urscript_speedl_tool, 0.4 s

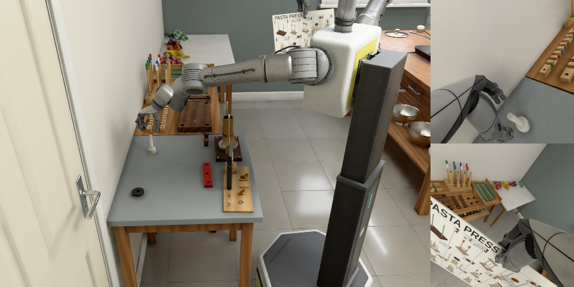R 484 446 2113, 10 97 -21, -44 23 87, 0, tips 17 44 133, 26 56 136, 7 56 135, -11 46 60. L -325 873 1617, 0 100 0, 95 0 -31, 60, tips 12 -13 134, 26 -88 136, 7 -89 136, -11 -44 71. Base. Camera 1007, 0 51 86, 100 0 0

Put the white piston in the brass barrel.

speedl(in_tool([0.000, -0.001, 0.000, 0.00, 0.00, 0.00]), a=5) # right
rq_move(255) # right
set_thumb([0.000, 0.000, 0.000]) # right
set_index([0.000, 0.000, 0.000]) # right
set_middle([0.000, 0.000, 0.000]) # right
set_ring([0.000, 0.000, 0.000]) # right
speedl(in_tool([0.000, -0.001, 0.001, 0.00, 0.01, 0.00]), a=5) # left
rq_move(107) # left
set_thumb([0.000, 0.000, 0.000]) # left
set_index([0.000, 0.000, 0.000]) # left
set_middle([0.000, 0.000, 0.000]) # left
set_ring([0.000, 0.000, 0.000]) # left
set_base([0.000, 0.000, 0.000])
